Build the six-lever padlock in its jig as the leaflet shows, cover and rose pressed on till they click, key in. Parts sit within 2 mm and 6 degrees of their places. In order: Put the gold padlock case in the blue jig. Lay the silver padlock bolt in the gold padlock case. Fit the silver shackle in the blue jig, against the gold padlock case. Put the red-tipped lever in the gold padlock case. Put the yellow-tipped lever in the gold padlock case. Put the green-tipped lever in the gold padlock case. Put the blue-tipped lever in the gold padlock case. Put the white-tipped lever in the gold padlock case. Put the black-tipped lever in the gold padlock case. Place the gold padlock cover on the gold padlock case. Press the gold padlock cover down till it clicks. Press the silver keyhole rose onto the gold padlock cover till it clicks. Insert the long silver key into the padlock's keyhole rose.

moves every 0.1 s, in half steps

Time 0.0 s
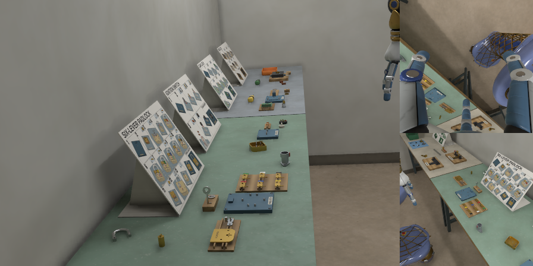C516 R638584612500600500522500402142t500418647i571541647m429541647e681519543

hold
B500499500
B500495500
B499489500
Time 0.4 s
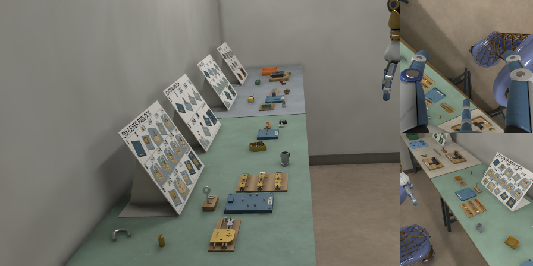C516 R637584613500600500522500402142t500418647i571541647m429541647e681519544

B499484500
B499479500
B499474500
B498469500
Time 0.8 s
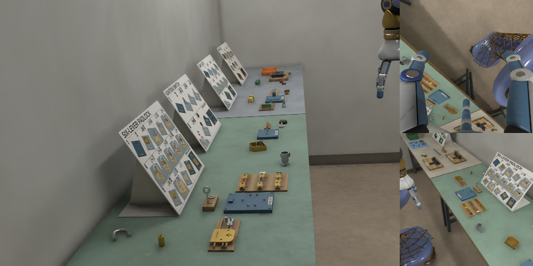C516 R636584623500600500522500402142t500418647i571541647m429541647e680519553

B498465499
B498462499
B498458500
B498455500
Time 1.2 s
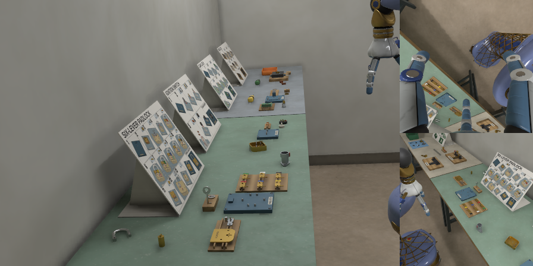C516 R633584641500600500522500402142t500418647i571541647m429541647e677519570

B498454500
B498452499
B497451499
B497450500
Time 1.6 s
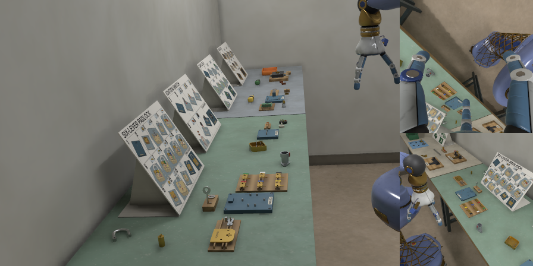C516 R630584659500600500522500402142t500418647i571541647m429541647e674519590

B498450500
B498451499
B497453499
B497454500
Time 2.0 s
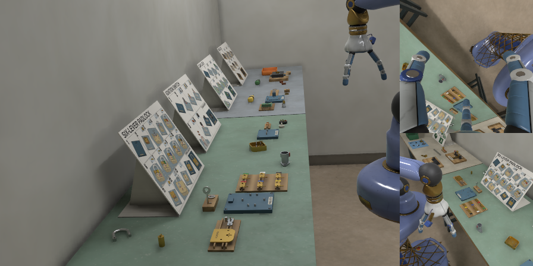C516 R626584683500600500521500402142t500418647i571541647m429541647e670519611

B498457500
B498460500
B498463500
B499467500
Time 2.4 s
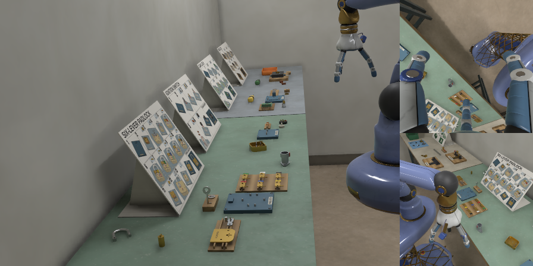C516 R624584700500600500521500402142t500418647i571541647m429541647e667519629

B499472500
B499477499
B499481499
B499486500
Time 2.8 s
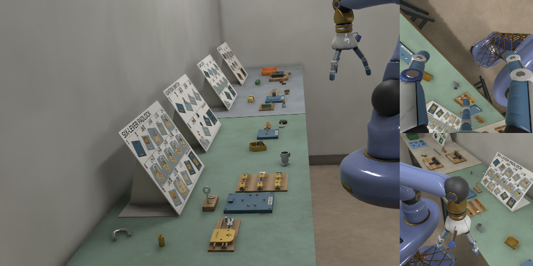C516 R622584709500600500521500402142t500418647i571541647m429541647e665519640

B499491500
hold
hold
hold
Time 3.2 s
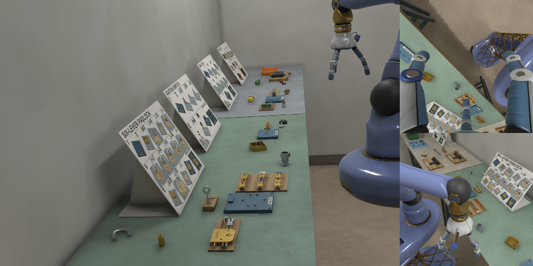C516 R622584711500600500521500402142t500418647i571541647m429541647e665519642

hold
R496500501500498500500
R481504502500488500500t500506500i495497500m505497500
R462512508500474500500t500512500i490494500m510494500
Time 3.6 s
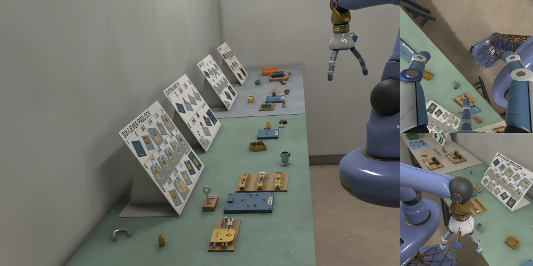C516 R619585711500600500528500404141t500421647i568539647m432539647e665519643

R435522515500456500500i490494500m510494500e502536563
R412528518500440500500t500509499i491495499m509495499e503558591
R396536521500428500500t500506500i491495500m509495500e492580613
R390540521501426502500t500505500i490495500m510495500e471580609
